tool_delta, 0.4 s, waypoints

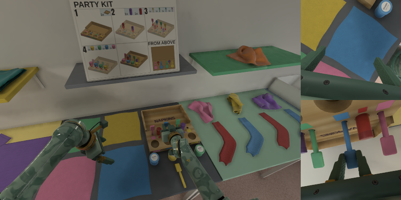R 95 596 430, -19 44 88, -98 0 -21, 25. L -198 538 255, 29 94 18, 53 -1 -85, 110. Base. Head -12 42. Camera 708, 0 67 74, 100 0 0

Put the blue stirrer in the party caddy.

R504500503500500500489 L500500499 B500500500
